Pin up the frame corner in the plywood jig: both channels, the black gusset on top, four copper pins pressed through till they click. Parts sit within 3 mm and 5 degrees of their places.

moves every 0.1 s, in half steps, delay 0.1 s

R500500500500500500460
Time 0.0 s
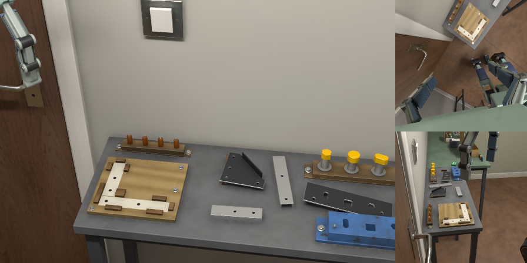C539 R425628455500600500566500425138e418522375

R514506497500490500460
R534516496500476500460
R558528493500460500460
R574536491500446500460
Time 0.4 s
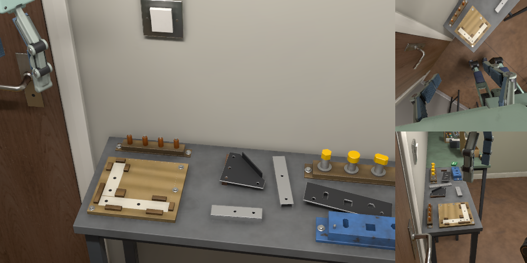C539 R432631454500600500578500437105e420523376

R581540487500438500460
R587542486500434500460
R587542488500436500467
R588542490502436500500
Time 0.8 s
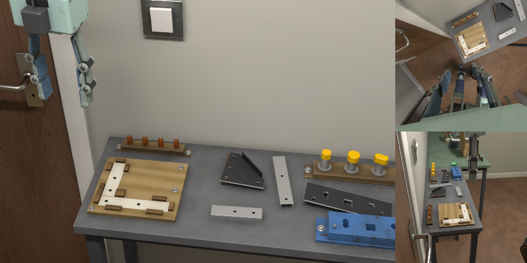C539 R451640451500600500598500481047e428525380

R587542488502434498500
R587540486502434498500
R585540488500434498500
R585542488500436498500
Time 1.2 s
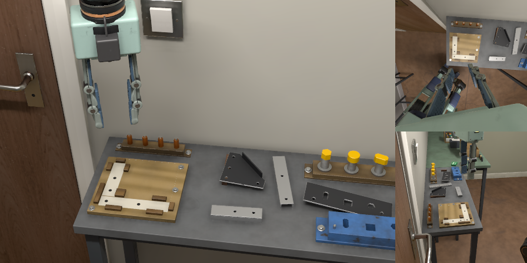C539 R473650448500600500593500536043e440530384

R585544488502434500500
R585542488502434500500
R587542488500436498500
R585542488500436498500
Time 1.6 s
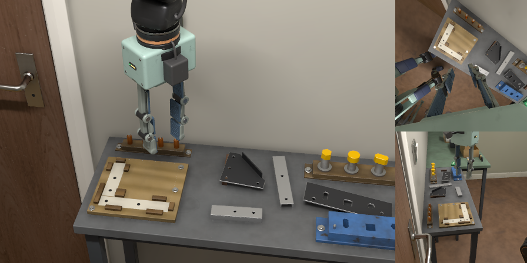C539 R489659446500600500569500572043e454537385

R585546488502436498500
R585552488502436500500
R577560490502440500500
R567568490502448498500
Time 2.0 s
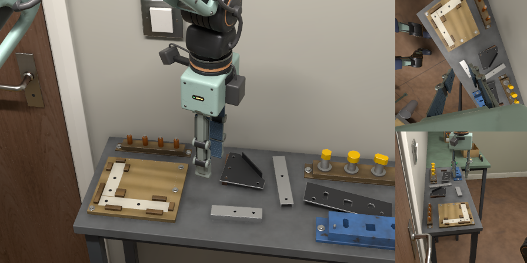C539 R508670443499600500528500596043e470549384

R545564492502464498500
R522554498502482498500
R508534501502494498500
R500512500500498498500
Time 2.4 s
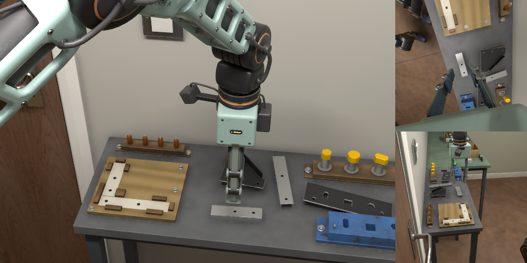C539 R515682442500600501511499599043e477557385

hold
hold
R500504500
R502518502
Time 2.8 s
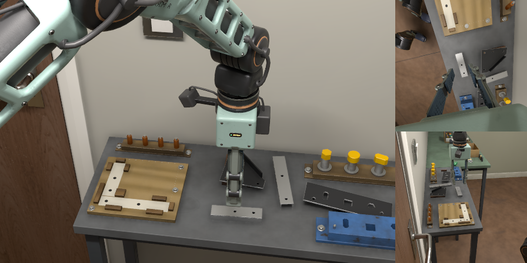C539 R514682442500600500510500599043e477557386

R505532503
R504542501
R502544500
R500538500
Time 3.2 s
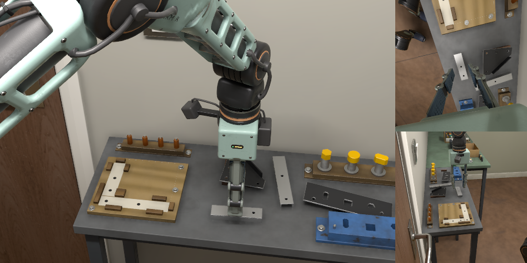C539 R515692442500600500511500599043e480562388

R500532500
R500520500
R500512500500500498469
hold
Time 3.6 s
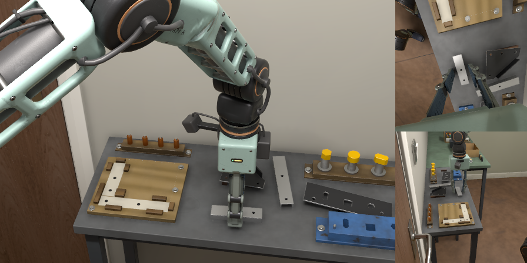C539 R515696442501600500511500599037e481565390

hold
hold
hold
hold
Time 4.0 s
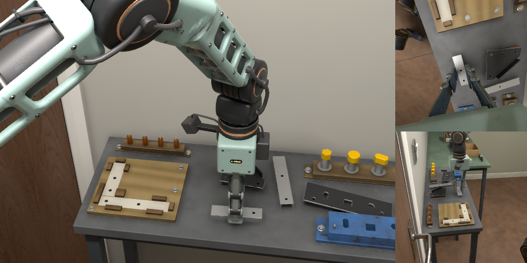C539 R515696442501600500511500599024e481565390

R498496500
R498482500500502502500
R492468503500508502500
R468462512500526500500
R441466523500546500500
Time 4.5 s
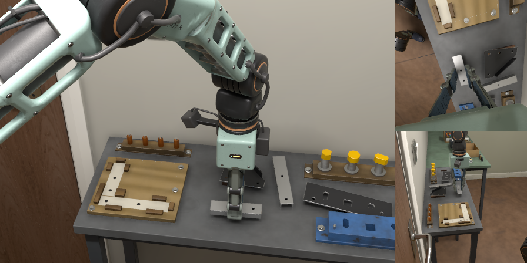C539 R514691443500600501516499599024e478561390

R426478530498560500500
R422490531498564500500
R420498531498564500500
R420498531500564500500
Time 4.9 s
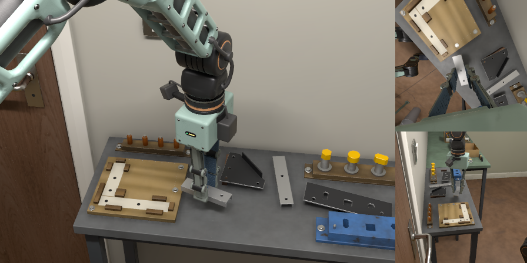C539 R498687450501600500557499582024e466554398

R418498531500566500500
R420500531500566500500
R422500531500566500500
R420500531500566502500
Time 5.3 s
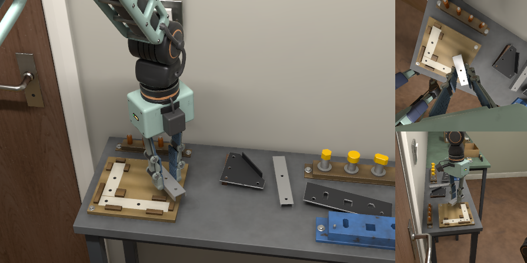C539 R480687457501600500590499544024e453550407

R420502531500564500500
R424504530500562500500
R437508524500552500500
R456510516500536500500
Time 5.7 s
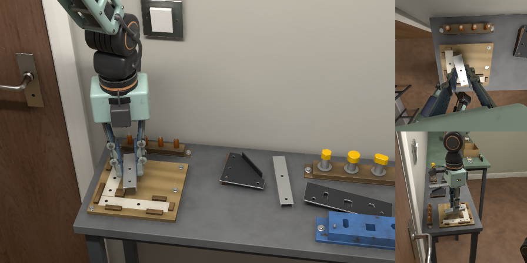C539 R462688464501600500600499497024e440550414

R477508508500518502500
R494502503
hold
R500500500500500500500
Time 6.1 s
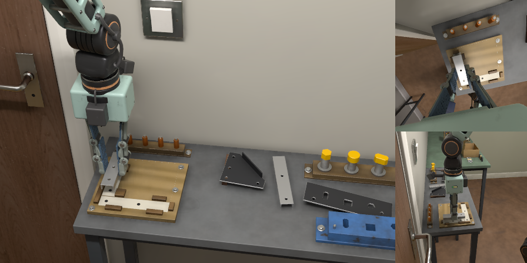C539 R458689465500600500599500485024e439550416

R500500500
hold
R498500502
R496504503
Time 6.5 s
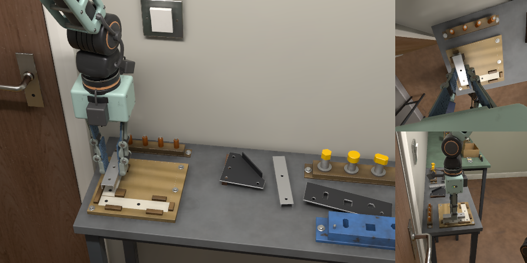C539 R458689465500600500599500485024e438550416

R496508503
R500512500
R500514500
R500514500
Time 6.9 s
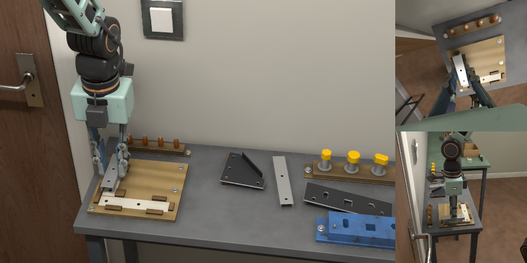C539 R458692466500600500599500485024e439552417

R500512500
R500510500
R500506500
hold
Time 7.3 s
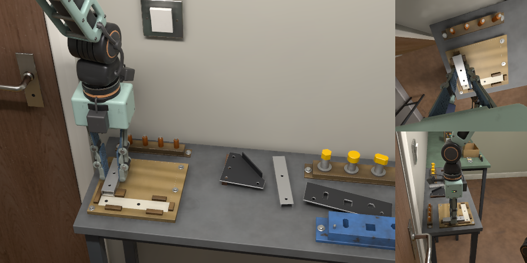C539 R458694466500600500599500485024e439553418

hold
R500502500500502498511
hold
R500502500500500500500
hold
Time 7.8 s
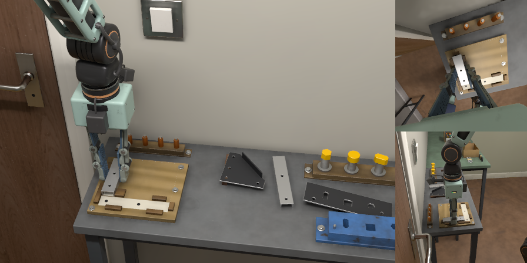C539 R458694466501600500599499484035e438554419

R502488500
R506470501
R528462499500498500500
R563468499500496500500
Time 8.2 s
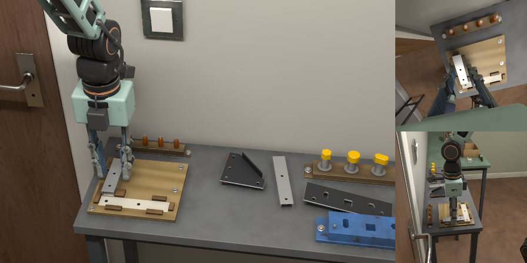C539 R461689466501600500599499485035e439551416

R587482498500494500497
R600492500500494500500
R602498500500494500497
R599500498500494500500
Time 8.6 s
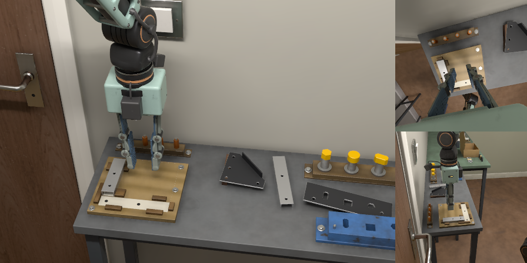C539 R478686465501600500599499489032e450554413

R599500498500494500500
R599500498502494500500
R599502498502494500500
R597502498500494498500
